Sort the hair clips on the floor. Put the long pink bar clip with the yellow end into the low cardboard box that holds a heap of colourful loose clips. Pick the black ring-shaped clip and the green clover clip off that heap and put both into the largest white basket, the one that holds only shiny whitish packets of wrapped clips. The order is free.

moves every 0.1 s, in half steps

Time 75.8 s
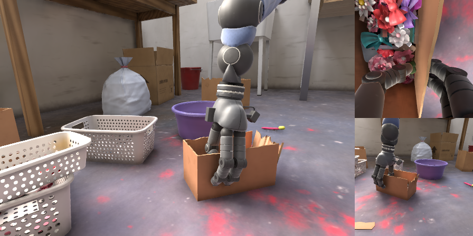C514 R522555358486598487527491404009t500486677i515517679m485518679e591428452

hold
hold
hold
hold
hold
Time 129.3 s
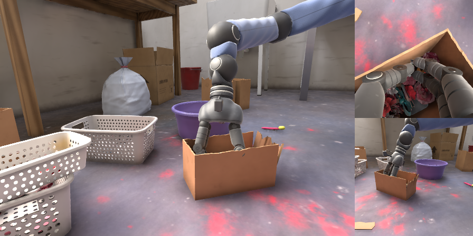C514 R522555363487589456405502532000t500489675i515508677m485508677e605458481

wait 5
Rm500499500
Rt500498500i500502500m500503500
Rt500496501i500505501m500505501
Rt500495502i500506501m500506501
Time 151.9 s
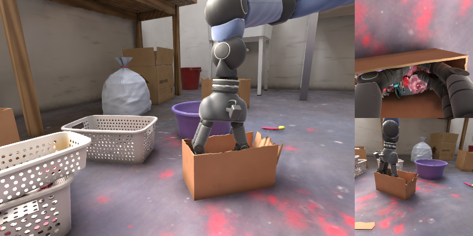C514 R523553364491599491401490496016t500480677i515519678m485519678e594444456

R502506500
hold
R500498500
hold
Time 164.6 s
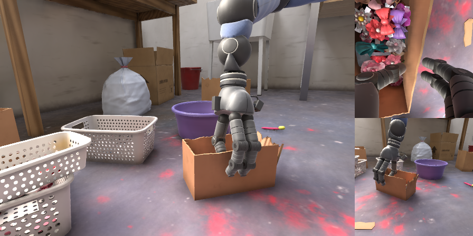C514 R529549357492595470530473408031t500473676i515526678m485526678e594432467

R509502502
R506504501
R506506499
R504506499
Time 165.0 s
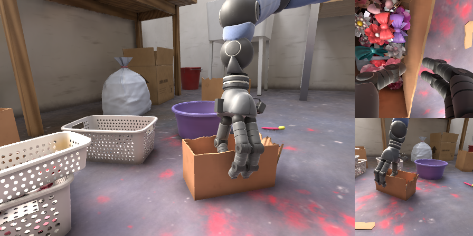C514 R530550357492595470530473408031t500473676i515526678m485526678e595433468

R502508500
R500508500
R500508498
R496504499
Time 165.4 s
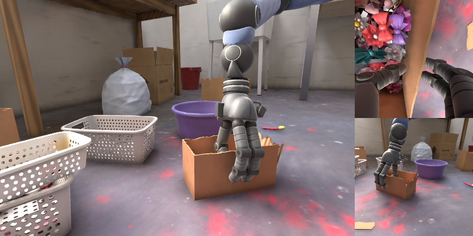C514 R530553357493595470530473408031t500473676i515526678m485526678e595434467

R491502498e498500490
R491500498
R491498498
R489496498
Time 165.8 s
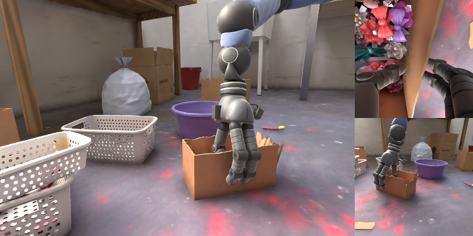C514 R528553356493595470530473408030t500473676i515526678m485526678e594434466

R489496498
R491496498
R492498500
R494498499
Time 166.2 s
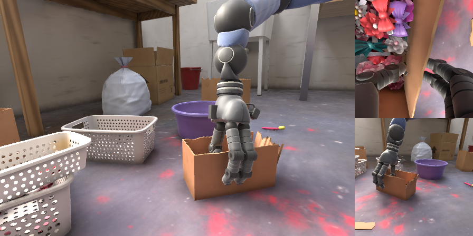C514 R526553356493595470530473408030t500473676i515526678m485526678e594434464

hold
R500496500
hold
hold
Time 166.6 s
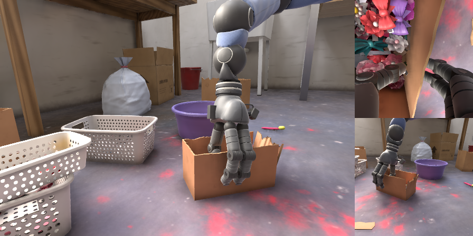C514 R526553356493595470530473408031t500473676i515526678m485526678e594434464

hold
R500492502
R501488504
R501484504
R499484502
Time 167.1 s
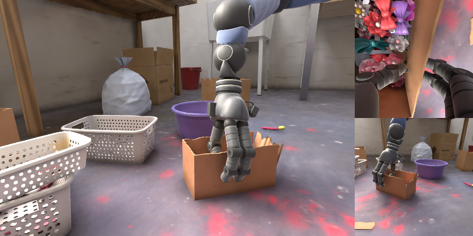C514 R526552357492595470530473408031t500473676i515526678m485526678e594433465

R491484504
R485484506
R481486505
R480490503
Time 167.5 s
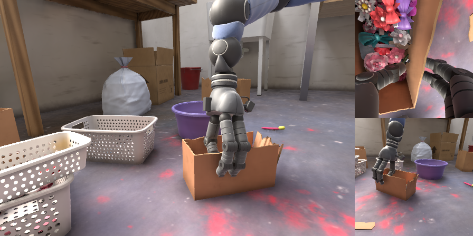C514 R523549358493595470530473408031t500473676i515526678m485526678e594432464

R486494501
hold
hold
hold
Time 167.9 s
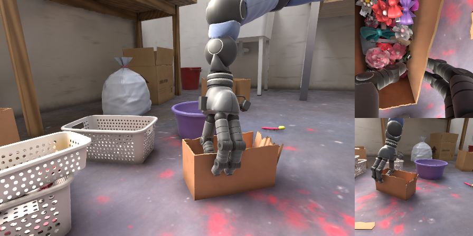C514 R521549358493595470530473408031t500473676i515526678m485526678e593431463

R496504493
R494512485
R496514484
R496512484
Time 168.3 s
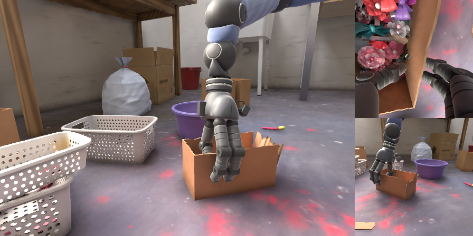C514 R520551355493595470530473408031t500473676i515526678m485526678e593433460

R496512491
R499512496
R500510500
R500506500
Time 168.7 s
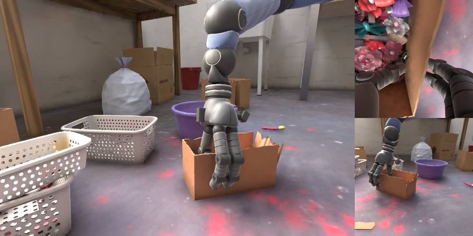C514 R520555354493595470530473408031t500473676i515526678m485526678e593435458

R500502502
R501500504
R501498506
R502498508
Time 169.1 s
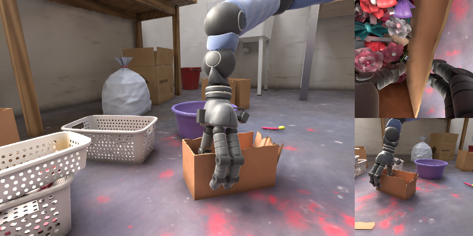C514 R520555355492595470530473408031t500473676i515526678m485526678e593436459

R502498508
R501496506
hold
hold
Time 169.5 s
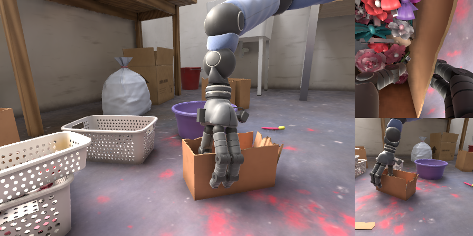C514 R520555356492595470530473408031t500473676i515526678m485526678e593436460

R500498500
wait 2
R501496498
R501496494
R500496492
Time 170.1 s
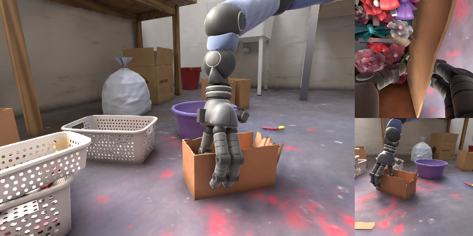C514 R520555356492595470530473408031t500473676i515526678m485526678e593436459

R502498493e498498490
R503498495
R503496497
R506496501
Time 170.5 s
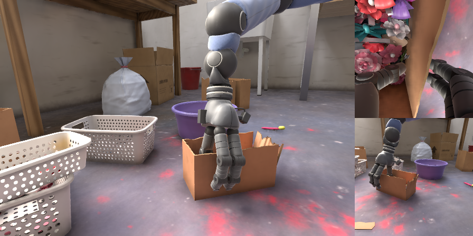C514 R520555355492595470530473408031t500473676i515526678m485526678e593435458

R505496503
R503496503
R501496504
R499496504
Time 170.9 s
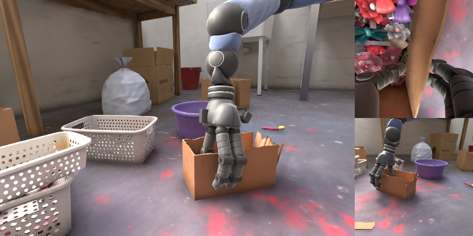C514 R521555355492595470530473408031t500473676i515526678m485526678e593435460

R499496506
hold
R501498504
hold
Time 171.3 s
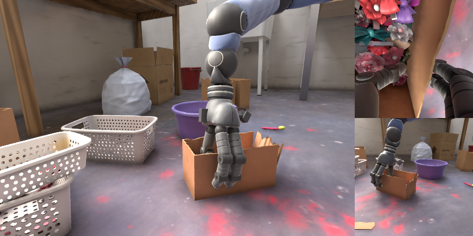C514 R521555356492595470530473408031t500473676i515526678m485526678e593435461

hold
R500496500
hold
R500494500
R500480500
R500468498500500498500
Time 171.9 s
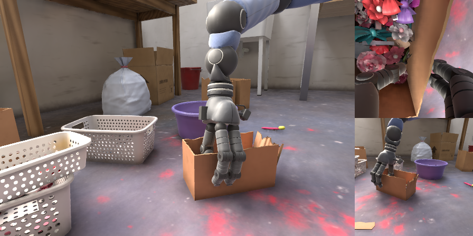C514 R521553357493595470530473408031t500473676i515526678m485526678e593434461

R504468499502500493500
R510476500505500486500
R515484501505500478500
R519492502507502471500
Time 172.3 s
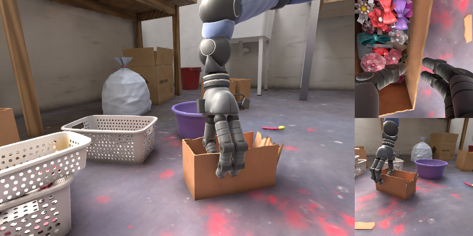C514 R524549357505596472526472408031t500473676i515526678m485526678e592431457

R521496501508502467500
R521496501508500467500
R519498502507500471500
R516504500507500478500e494500417
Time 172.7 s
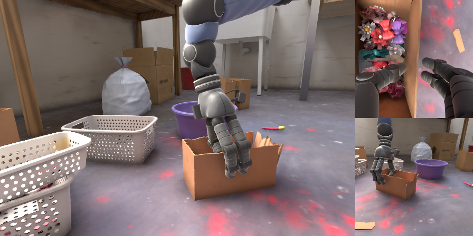C514 R529549357526594477519472406031t500473676i515526678m485526678e590432441

R512510497505500488500e494496440
R507512494503500495500e499500463
hold
hold
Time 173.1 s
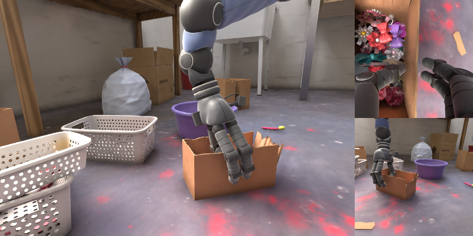C514 R530552356530593478518472406031t500473676i515526678m485526678e589430434

R500498502
hold
R500498500
hold
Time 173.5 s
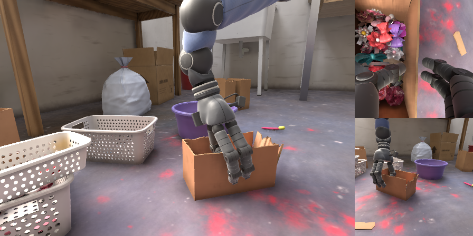C514 R530552356530593479518473406031t500473676i515526678m485526678e589430433

R502498501501500504500
R502498501501500512500
R504496501498502519500
R506496501498504525500
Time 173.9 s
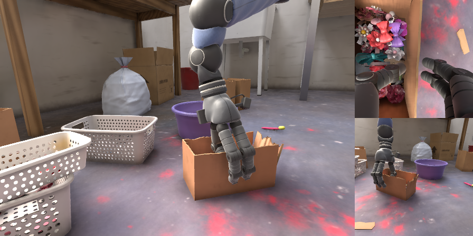C514 R530552357519596478520475405031t500473676i515526678m485526678e590430442

R506498501497504530500
R506500499497504532500
R506500501497504532500
R508500500496502528500
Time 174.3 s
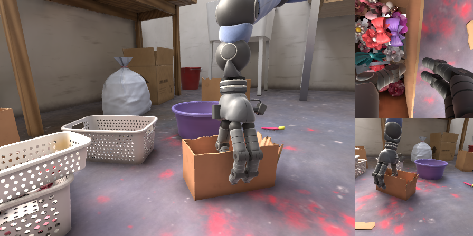C514 R531553357496597477523478405031t500473676i515526678m485526678e592429458

R506500501496502519500
R504502499499502513500
R502504500
R500506502
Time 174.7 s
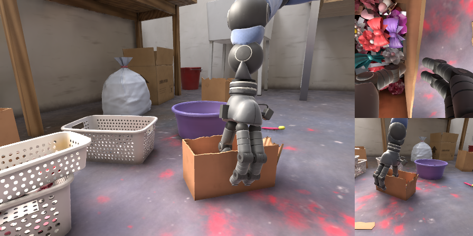C514 R531554356488596476524479405031t500473676i515526678m485526678e593430463

R500504502499500502500
hold
R500496500500500500500
hold
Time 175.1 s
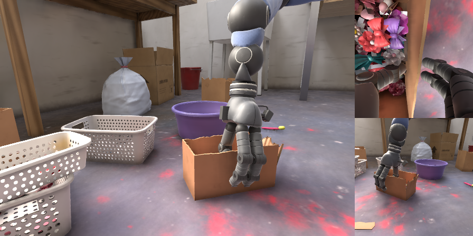C514 R531554357488596476524479405030t500473676i515526678m485526678e593431464

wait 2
R500498500
R498500499
R498500499
R496500499
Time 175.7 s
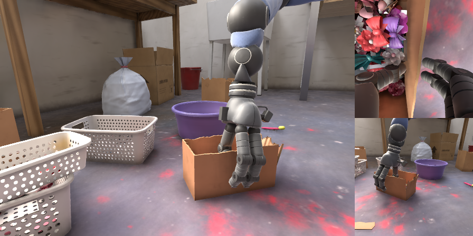C514 R531555356488596476524479405030t500473676i515526678m485526678e593431464

R496498499
R496498499e498498492
R494496499
R493494498500500498500
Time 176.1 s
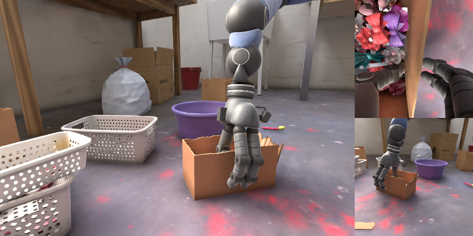C514 R530555356488596476524479405030t500473676i515526678m485526678e593430463

R493496498501500496500
R493496498501500496500t500500501
R491494496501498496500
R502498500500500500500
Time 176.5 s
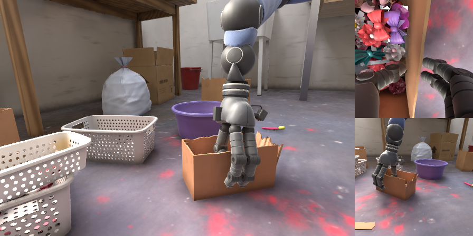C514 R528554356492597476523479405030t500473677i515526678m485526678e592430460

R506500501500500500500
hold
R500496498
Rt500500499
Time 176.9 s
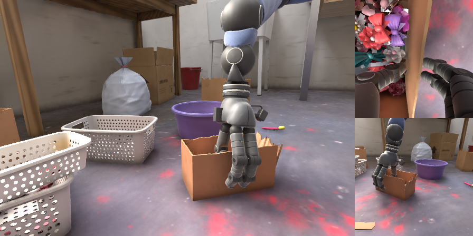C514 R529555356492597476523479405031t500473677i515526678m485526678e592430460

hold
hold
R501498498501502504500
R501498498499502513500
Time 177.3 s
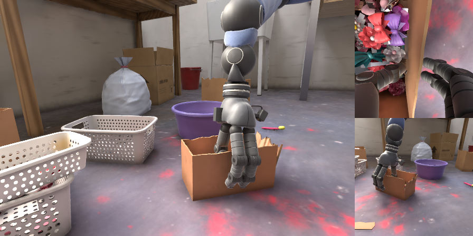C514 R529555356490597477523479405031t500473676i515526678m485526678e592431460

R501496498498502517500
R500494498496504519500
R498494499496502517500
R498494499496502515500
